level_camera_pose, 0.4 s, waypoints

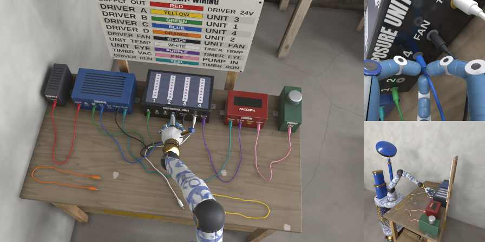R -30 1424 649, 3 48 88, -2 88 -48, 11, tips 0 -14 132, 11 5 132, -12 6 133. Base. Camera 1478, 0 91 42, 100 0 0
R493856412503548588498588452011t500500500i500500500m500500500 B500500500

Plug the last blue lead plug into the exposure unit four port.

R492851405503548588498588452023t500496500i508506501m497502500
